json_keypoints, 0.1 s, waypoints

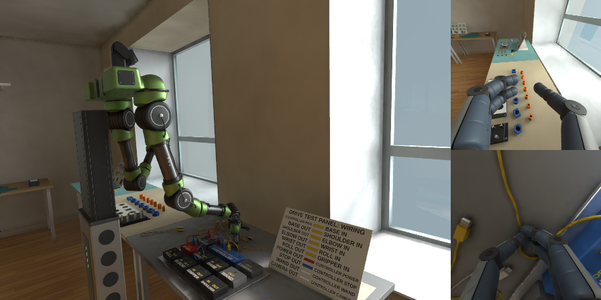R 543 -154 9, 0 0 -100, -83 -56 0, 0, tips 0 -4 145, 12 1 147, -12 1 147. L 466 639 502, 15 92 -35, 98 -19 -8, 24, tips 0 21 145, 12 -19 146, -12 -20 147. Base. Camera -365 -1282 719, 60 79 -11, 79 -61 -5
{"right": {"points": [543.4, -154.7, 128.8, 551.8, -148.7, 8.8, 535.1, -159.9, 8.8], "thumb": [0.0, -4.3, 145.1], "index": [11.5, 0.8, 146.6], "middle": [-11.5, 1.0, 146.5]}, "left": {"points": [447.5, 527.8, 544.0, 487.5, 634.4, 500.1, 444.2, 642.8, 503.4], "thumb": [0.0, 21.4, 145.2], "index": [11.5, -19.4, 146.2], "middle": [-11.5, -20.3, 146.9]}, "base": [0.0, 0.0, 0.000]}

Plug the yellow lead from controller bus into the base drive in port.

{"right": {"points": [543.8, -155.4, 129.0, 551.7, -149.2, 9.0, 535.0, -160.3, 9.0], "thumb": [0.0, -7.3, 144.1], "index": [11.5, 6.8, 145.6], "middle": [-11.5, 7.0, 145.5]}, "left": {"points": [447.6, 528.1, 543.8, 487.6, 634.6, 499.8, 444.4, 643.1, 503.2]}}
